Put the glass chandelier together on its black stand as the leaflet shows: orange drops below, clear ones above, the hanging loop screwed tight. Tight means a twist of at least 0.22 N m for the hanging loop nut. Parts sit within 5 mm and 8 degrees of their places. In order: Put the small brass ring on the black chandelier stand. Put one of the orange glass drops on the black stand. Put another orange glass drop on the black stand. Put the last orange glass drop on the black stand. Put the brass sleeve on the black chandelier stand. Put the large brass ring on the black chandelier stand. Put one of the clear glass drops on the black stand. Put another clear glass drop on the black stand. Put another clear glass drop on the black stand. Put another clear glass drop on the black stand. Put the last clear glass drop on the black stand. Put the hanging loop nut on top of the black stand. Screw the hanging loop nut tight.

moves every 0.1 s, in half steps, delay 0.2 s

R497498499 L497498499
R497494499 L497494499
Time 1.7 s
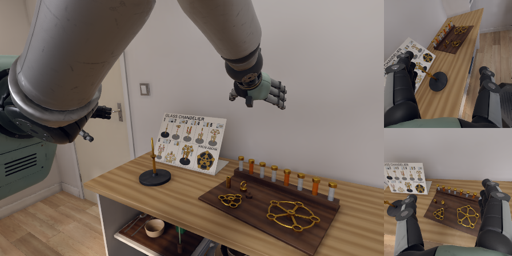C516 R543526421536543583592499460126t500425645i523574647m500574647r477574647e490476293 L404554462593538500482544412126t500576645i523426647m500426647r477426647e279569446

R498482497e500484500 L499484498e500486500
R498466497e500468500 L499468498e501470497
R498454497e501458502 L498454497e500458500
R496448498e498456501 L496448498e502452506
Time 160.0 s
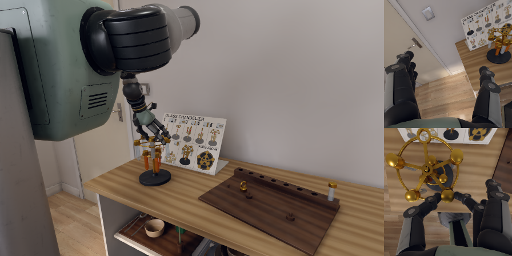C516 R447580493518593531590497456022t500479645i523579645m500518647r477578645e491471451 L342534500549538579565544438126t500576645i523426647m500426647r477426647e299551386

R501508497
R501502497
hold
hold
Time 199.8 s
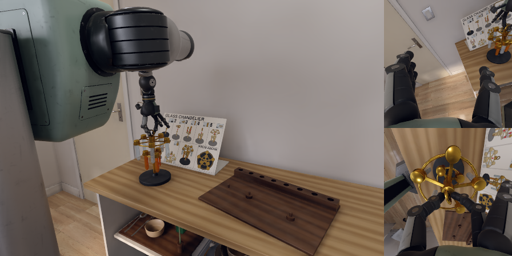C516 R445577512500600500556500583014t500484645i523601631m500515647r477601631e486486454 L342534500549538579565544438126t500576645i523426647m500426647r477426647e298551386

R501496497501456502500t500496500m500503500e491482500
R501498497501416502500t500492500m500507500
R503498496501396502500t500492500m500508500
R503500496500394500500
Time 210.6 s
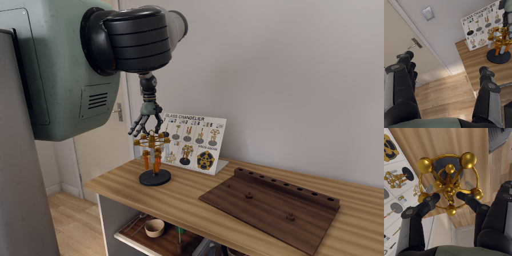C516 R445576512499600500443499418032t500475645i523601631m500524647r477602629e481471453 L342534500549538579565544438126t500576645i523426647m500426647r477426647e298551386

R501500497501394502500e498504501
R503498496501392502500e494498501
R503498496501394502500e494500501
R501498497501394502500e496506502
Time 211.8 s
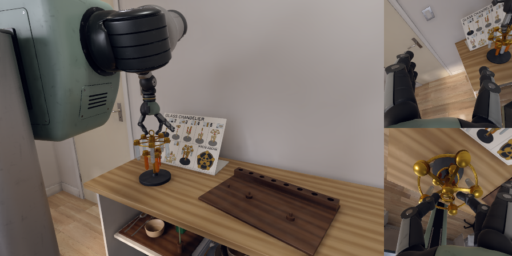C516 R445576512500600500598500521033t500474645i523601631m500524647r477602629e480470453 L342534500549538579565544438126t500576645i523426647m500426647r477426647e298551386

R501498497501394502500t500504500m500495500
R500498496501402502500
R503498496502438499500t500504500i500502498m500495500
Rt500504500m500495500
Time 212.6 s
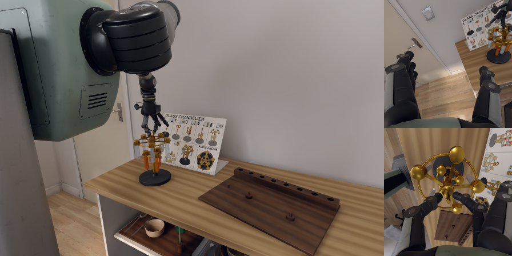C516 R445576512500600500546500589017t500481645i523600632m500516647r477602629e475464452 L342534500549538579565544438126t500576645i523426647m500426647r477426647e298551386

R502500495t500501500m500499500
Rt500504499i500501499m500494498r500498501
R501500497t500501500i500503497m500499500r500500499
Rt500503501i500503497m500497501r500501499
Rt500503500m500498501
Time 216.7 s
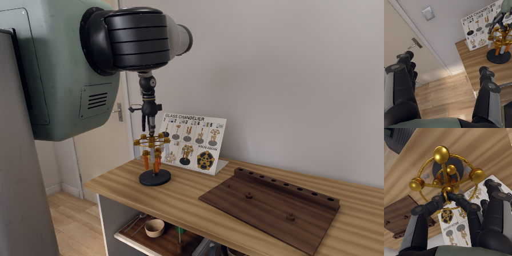C516 R445577512500600500482500598000t500492644i523578645m500505646r477578645e485482454 L342534500549538579565544438126t500576645i523426647m500426647r477426647e298551386

R502500495498600501500e499522503
R502500495498562501500 Le499500503
hold
Rm500484492
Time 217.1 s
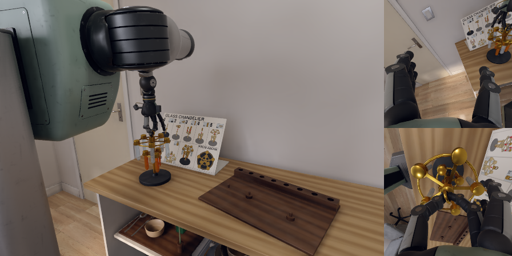C516 R445577512499600500553500585000t500492644i523578645m500505646r477578645e486486454 L342534500549538579565544438126t500576645i523426647m500426647r477426647e299551385

hold
hold
R502500495500500500500t500504498i500507497m500490495r500507497
Rt500497500i500514492m500501499r500514492
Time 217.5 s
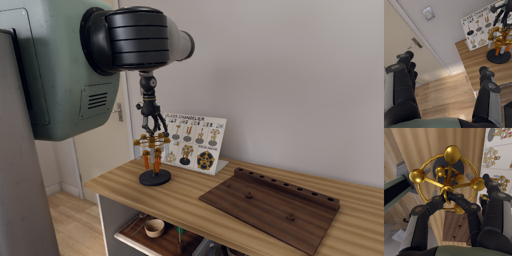C516 R445577512499600500556500583000t500492644i523578645m500505646r477578645e486486454 L342534500549538579565544438126t500576645i523426647m500426647r477426647e298551385

Rt500492500i500518489m500509500r500520487
Rt500492501i500516490m500510501r500516489
Ri500513490m500510501
R501498497r500505496
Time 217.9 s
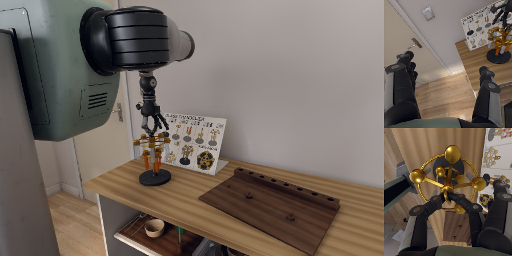C516 R445577512499600500556500583007t500487644i523595635m500511646r477595634e486486454 L342534500549538579565544438126t500576645i523426647m500426647r477426647e298551385

Rm500502500r500504497
R501498497500492500500t500498500m500501500
R501498497500456500500t500495500m500504500
R501498497502416499500t500491500m500507500e491474500
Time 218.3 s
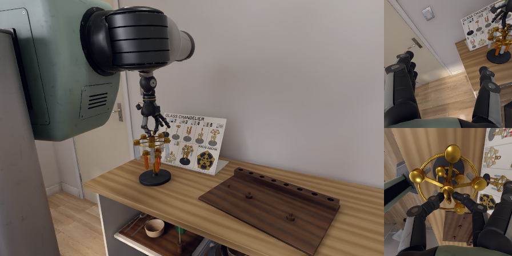C516 R445577512499600500554501584015t500484645i523602629m500516647r477602630e486486454 L342534500549538579565544438126t500576645i523426647m500426647r477426647e298551386

R501496497503396501500m500507500
R503496496501394502500
R503498496500394500500
R503498496500394500500
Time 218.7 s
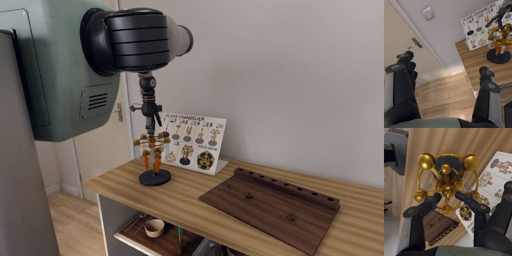C516 R445577512500600500477500597030t500475645i523602629m500523647r477602629e485481454 L342534500549538579565544438126t500576645i523426647m500426647r477426647e298551386

R501498497501394502500e484472499
R501498497501396502500
R503498496500394500500
R503498496500394500500
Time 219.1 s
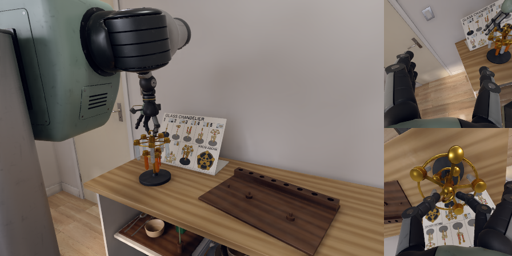C516 R445577512500600500420500560032t500475645i523602629m500524647r477602629e483475454 L342534500549538579565544438126t500576645i523426647m500426647r477426647e298551386

R501498497501394502500e488488499
R501498497501394502500e496498500
R504498498501394502500e498502501
R503498496500394500500e496506502
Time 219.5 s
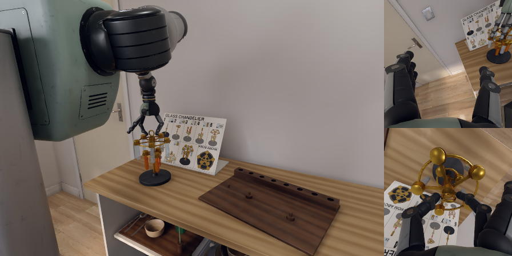C516 R445577512500600500401500484032t500475645i523602629m500524647r477602629e481472453 L342534500549538579565544438126t500576645i523426647m500426647r477426647e298551386

R501498497500394500500e498506501
R501498497501394502500
R501498497501394502500e494498501
R501498497500394500500e496508502
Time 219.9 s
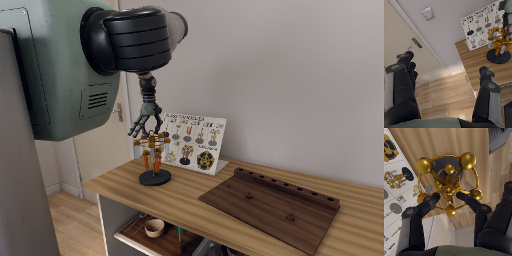C516 R445577512500600500442500418032t500475645i523602629m500524647r477602629e481471453 L342534500549538579565544438126t500576645i523426647m500426647r477426647e299551386

R501500497501394502500e499512503
R503500496501392502500e498504501
R503498496501392502500e496498500
R500498496500394500500e493496499
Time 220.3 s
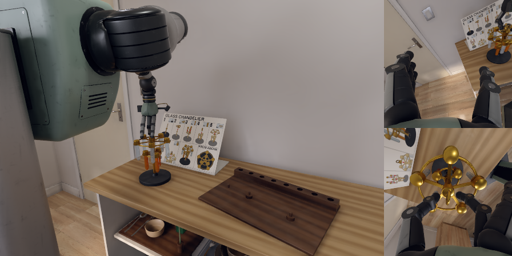C516 R445577512500600500519500402032t500475645i523602629m500524647r477602629e481472453 L342534500549538579565544438126t500576645i523426647m500426647r477426647e298551386

R500498496502394499500e494502501
R501498497501394502500e500502500
R504498498501394502500e498502501
R504498498501394502500e496504502
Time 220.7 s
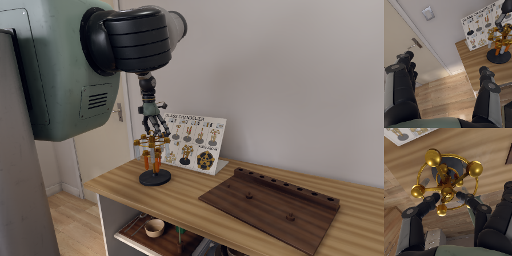C516 R445577512500600500583500445032t500475645i523602629m500524647r477602629e481472453 L342534500549538579565544438126t500576645i523426647m500426647r477426647e298551386

R503498496500394500500e496500500
R503498496500394500500e496500500
R500498496501392502500
R501498497501394502500t500502500m500498500
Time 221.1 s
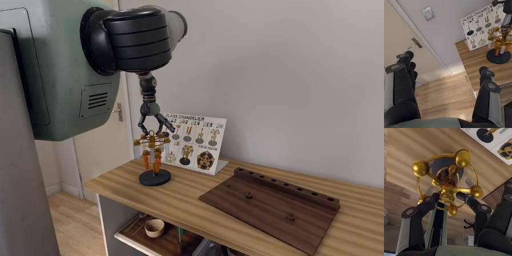C516 R445577512500600500595500531032t500474645i523602629m500524647r477602629e480471453 L342534500549538579565544438126t500576645i523426647m500426647r477426647e299551385

R501498497501394502500t500506500m500495500
R501498497500400500500m500495500
R503498496500438500500t500506500m500495500
Rt500505500m500495500
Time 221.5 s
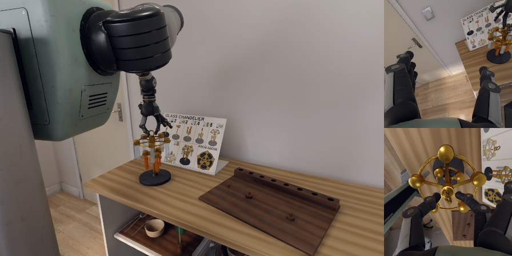C516 R445577512500600500549500587023t500479645i523602629m500520647r477602629e476466452 L342534500549538579565544438126t500576645i523426647m500426647r477426647e299551385

R503498496501498502500t500503499m500496499
Rt500506498i500498502m500491497r500497503
Rt500501500i500501500m500499500r500501500
Rt500504499i500499501m500496499r500499501
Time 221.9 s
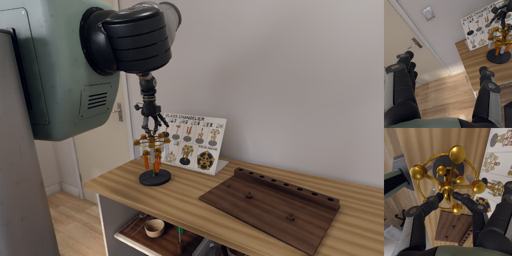C516 R445577512500600500546500589014t500483644i523602629m500515646r477602630e476465452 L342534500549538579565544438126t500576645i523426647m500426647r477426647e298551386

R499498498t500499501i500501499m500502502r500501499
Rt500500501m500501501
R499498498t500503501i500501499m500498501
Rt500504500m500495500
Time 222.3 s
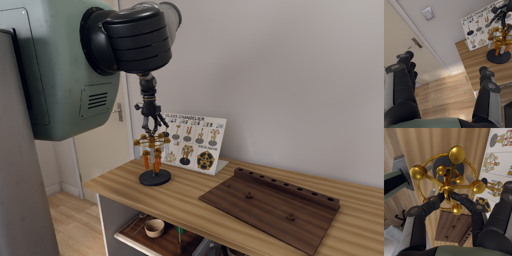C516 R445577512499600500546500589012t500484645i523602629m500514646r477601631e476465452 L342534500549538579565544438126t500576645i523426647m500426647r477426647e298551386

Rt500505500
Rt500505500m500495500
Rt500505500m500495500
R503498496500506500500t500505500m500495500
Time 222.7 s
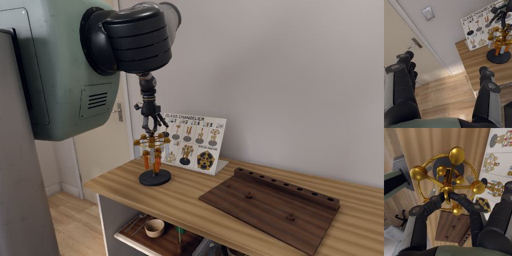C516 R445577512499600500546500589003t500489645i523603629m500509647r477601631e476465452 L342534500549538579565544438126t500576645i523426647m500426647r477426647e298551386

R503498496500544500500t500502499i500500501m500497499
R501498497500584500500t500505498i500497503m500492496r500499500
R501500497499602498500i500494505r500498502
R501500497499606498500t500506497m500491496r500497502
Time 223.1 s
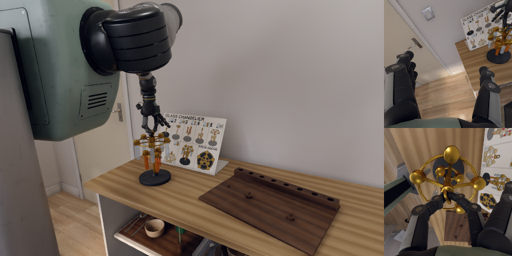C516 R445577512499600500578500562000t500491645i523601631m500506646r477599632e478468452 L342534500549538579565544438126t500576645i523426647m500426647r477426647e298551386

R501500497500608500500t500507497i500497502m500491496r500498501
R501498497500606500500t500507497i500499500m500490496r500498502
R501498497499606498500t500507497i500501500m500488495r500499501
R501500497499606498500t500508496i500501499m500487494r500499500
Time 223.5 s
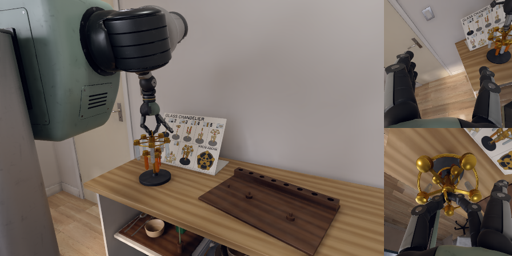C516 R445577512499600500600501497000t500492644i523592638m500506646r477593637e482474453 L342534500549538579565544438126t500576645i523426647m500426647r477426647e298551386

R501500497500606500500t500509496i500500499m500486493r500498501
R501500497500606500500t500510495i500497502m500484492r500497502
R501498497499608498500i500493504r500493504
R501498497499606498500i500493504e496512502
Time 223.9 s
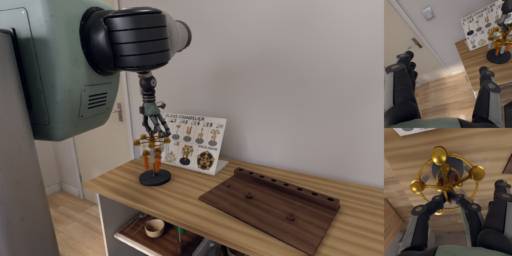C516 R445577512499600500568500426000t500493644i523591638m500506646r477592638e484480454 L342534500549538579565544438126t500576645i523426647m500426647r477426647e298551386

R502500499499606498500t500510496i500494504r500494504e494498501
R502500499502606499500i500494503r500494503
R502498499502606499500e498506501
R504500498500606500500i500498501r500497501e496492500
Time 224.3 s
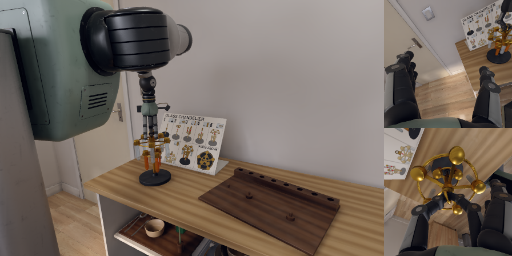C516 R445577512500600500484500401000t500493644i523582643m500506646r477583643e485482454 L342534500549538579565544438126t500576645i523426647m500426647r477426647e298551386

R503500496499606498500i500497501r500497501
R503500496499606498500i500497501r500497501e494504501
R501500497500606500500e494500501
R503500496500608500500e494502501
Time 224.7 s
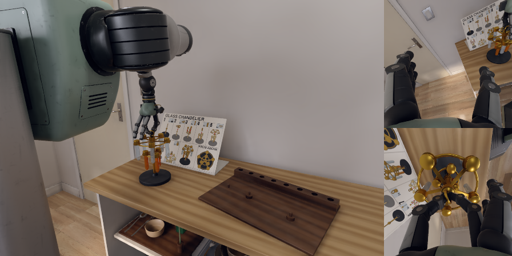C516 R445577512500600500425500434000t500493644i523579645m500506646r477579644e484482454 L342534500549538579565544438126t500576645i523426647m500426647r477426647e298551386

R503500496500606500500e498504501
R503500496500606500500e494502501
R503500496500606500500e494504501
R503500496499606498500e494500501
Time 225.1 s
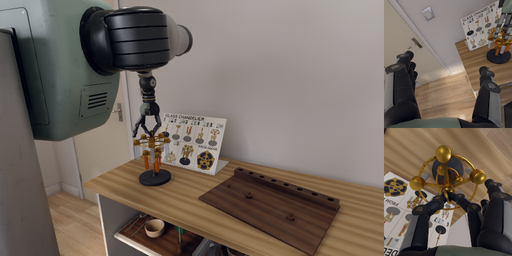C516 R445577512500600500400500509000t500493644i523578645m500506646r477578645e485482454 L342534500549538579565544438126t500576645i523426647m500426647r477426647e299551385

R503500496499606498500e494500501
R501500497500608500500e494506501
R501500497500608500500e498504501
R503500496500606500500e496498500
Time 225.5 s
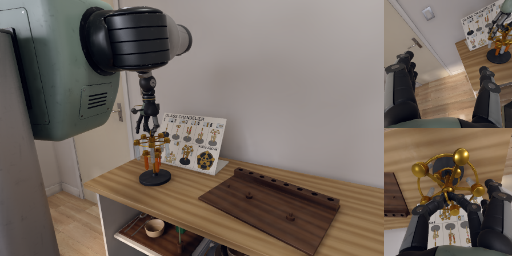C516 R445577512500600500445500584000t500493645i523578645m500506646r477578645e484482454 L342534500549538579565544438126t500576645i523426647m500426647r477426647e299551385

R501500497499606498500
R501500497499606498500
R501500497500606500500e505524502
R503500496500600500500
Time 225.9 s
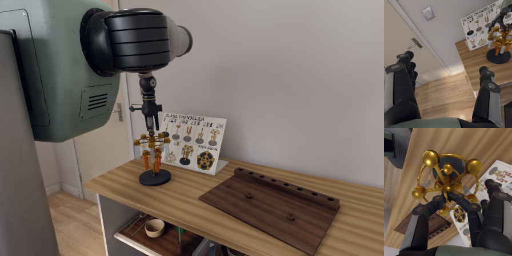C516 R445577512500600500511500599000t500493645i523578645m500506646r477578645e485484454 L342534500549538579565544438126t500576645i523426647m500426647r477426647e298551386

R501500497500562500500
R501500497500522500500
hold
hold
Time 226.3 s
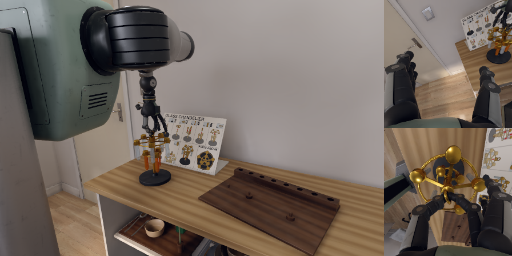C516 R445577512499600500556500583000t500493645i523578645m500506646r477578645e486487454 L342534500549538579565544438126t500576645i523426647m500426647r477426647e299551385

Rt500507497i500507497m500488495r500507497
Rt500502499i500514493m500496498r500513493
Rt500497500i500514492m500502500r500514492
Rt500494500i500513491m500505500r500513491
Rt500490500i500511492m500510500r500512492
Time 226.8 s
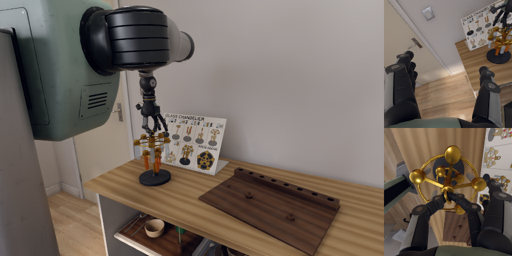C516 R445577512499600500556500583000t500493645i523589639m500506646r477589639e486487454 L342534500549538579565544438126t500576645i523426647m500426647r477426647e299551385

Rt500489500i500510493m500510500r500509493
Rt500493500i500506495m500506500r500506495
Rt500498500m500502500r500503497
R500496496500492500500t500498500i500502498m500502500
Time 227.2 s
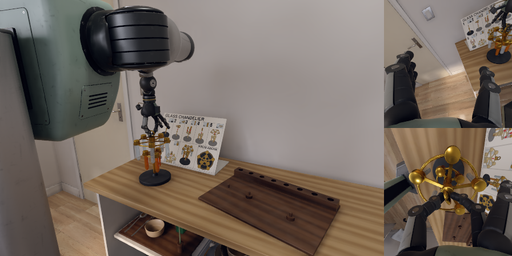C516 R445577512499600500556500583014t500484645i523601631m500515646r477600631e486487454 L342534500549538579565544438126t500576645i523426647m500426647r477426647e299551385

R501498497500456500500t500495500i500503497m500505500
R501498497502416499500t500492500m500508500
R503498496503398501500e493472499
R503498496501396502500
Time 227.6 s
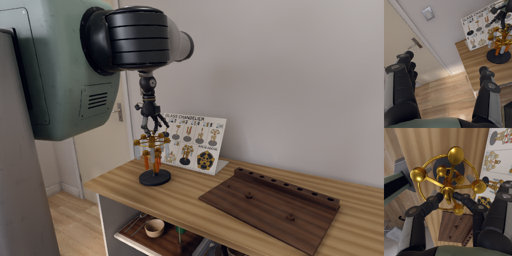C516 R445577512500600500535500594021t500480645i523600631m500519646r477602629e485485454 L342534500549538579565544438126t500576645i523426647m500426647r477426647e299551385

R503498496500394500500
R503498496500394500500
R501498497501394502500e486470498
R501498497501394502500
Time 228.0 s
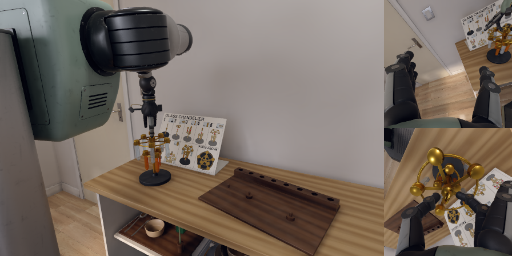C516 R445577512500600500458500591032t500475645i523600631m500524646r477602629e484479454 L342534500549538579565544438126t500576645i523426647m500426647r477426647e298551386

R503496496501394502500
R503498496500394500500
R501498497500394500500e484488499
R501498497501394502500e494500501
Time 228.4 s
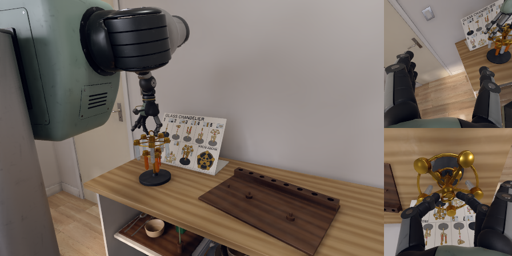C516 R445577512500600500406500533032t500474645i523600631m500524646r477602629e481473453 L342534500549538579565544438126t500576645i523426647m500426647r477426647e299551385

R501500497501394502500e498502501
R503498496501394502500e494498501
R501498497500394500500e494502501
R501498497500394500500e496502500
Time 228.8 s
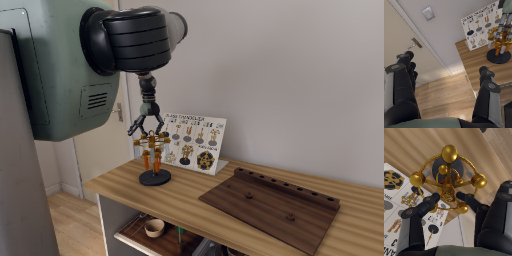C516 R445577512500600500415500447032t500474645i523600631m500524646r477602629e481472453 L342534500549538579565544438126t500576645i523426647m500426647r477426647e299551386

R501498497501394502500e496504502
R503498496501392502500e498504501
R503498496501394502500e496498500
R501498497501392502500e492502502
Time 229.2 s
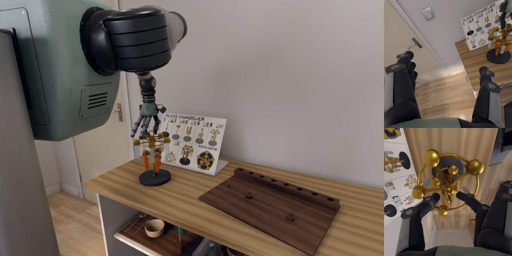C516 R445577512500600500478500402032t500474645i523600631m500524646r477602629e481472453 L342534500549538579565544438126t500576645i523426647m500426647r477426647e299551385

R501498497500392500500e498506501
R503500496500394500500e496508502
R503498496501394502500e498502501
R501498497501394502500e496498500
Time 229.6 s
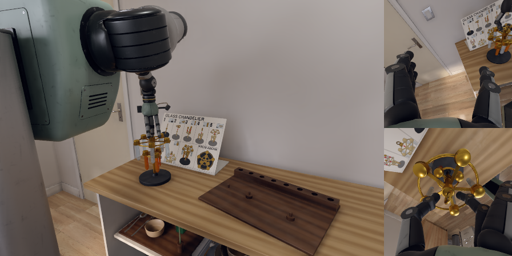C516 R445577512500600500547500412032t500474645i523600631m500524646r477602629e480472453 L342534500549538579565544438126t500576645i523426647m500426647r477426647e299551385

R501498497501394502500e496500500
R501498497501394502500e496500500
R501498497501394502500e498504501
R503498496503392501500
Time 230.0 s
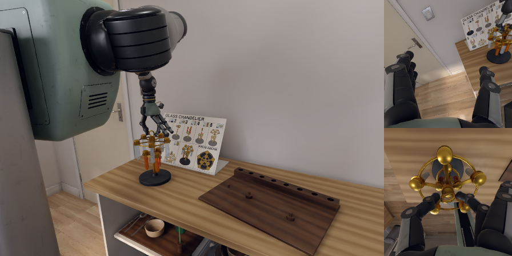C516 R445577512500600500596500471032t500474645i523600631m500524646r477602629e480472453 L342534500549538579565544438126t500576645i523426647m500426647r477426647e298551386

R503498496502394499500
R501496497500394500500t500501500i500502498m500499500
R500498496501394502500t500504500m500496500
R501498497501402502500
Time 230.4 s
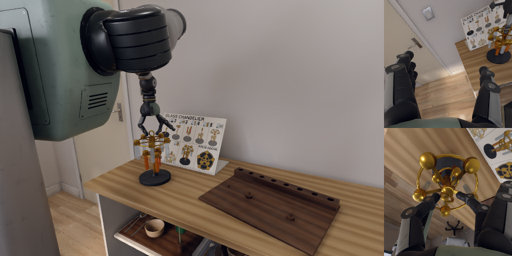C516 R445577512500600500587500549032t500474645i523600631m500524646r477602629e477468453 L342534500549538579565544438126t500576645i523426647m500426647r477426647e298551386

R503498496500438500500t500504500i500503497m500496500
Rt500504500m500496500
Rt500504500m500496500
Rt500504500m500496500
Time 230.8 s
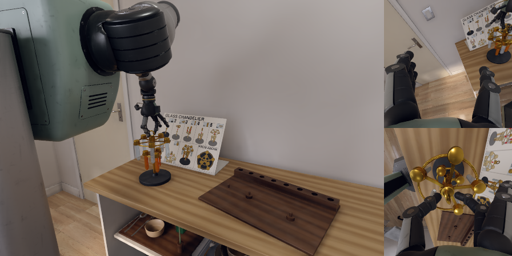C516 R445577512500600500546500589024t500478645i523599632m500520646r477602629e474464452 L342534500549538579565544438126t500576645i523426647m500426647r477426647e298551386

Rt500502500i500503497
R502498499t500499500m500501500
Rt500502500m500498500
R502500499t500504500m500496500
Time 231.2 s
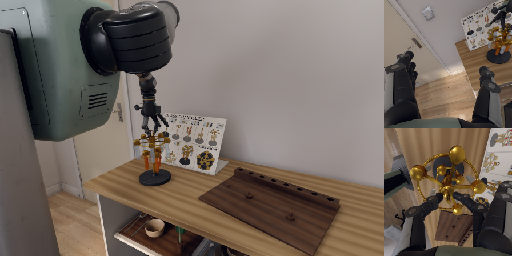C516 R445577512500600500546500589017t500482645i523599632m500516646r477602629e474464452 L342534500549538579565544438126t500576645i523426647m500426647r477426647e298551386

Ri500504496
Rt500504500m500496500
Rt500504500m500496500
Rt500504500m500496500
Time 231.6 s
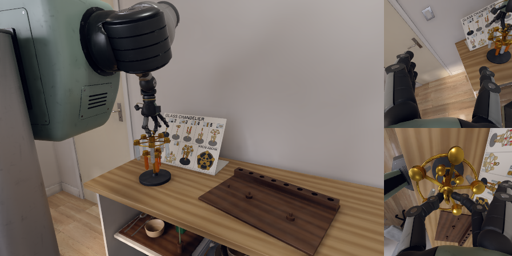C516 R445577512500600500547500589011t500485645i523598633m500513646r477602629e474465452 L342534500549538579565544438126t500576645i523426647m500426647r477426647e298551386

Rt500504500m500496500
Rt500504500m500496500
Rt500504500m500496500
Rt500504500m500496500
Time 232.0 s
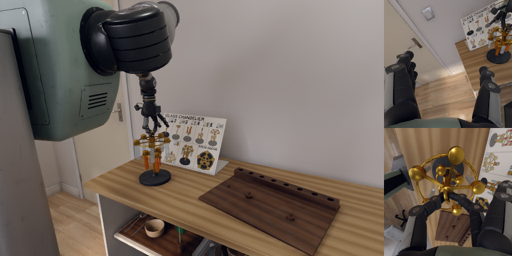C516 R445577512500600500547500589002t500489645i523598633m500509646r477602629e474465452 L342534500549538579565544438126t500576645i523426647m500426647r477426647e298551386

Rt500502499i500504496m500497498r500500501
R503498496500532500500t500504498i500502498m500493496r500498502
R501500497500576500500i500499500r500495504
R501500497500600500500t500505498i500498501m500493497r500494505
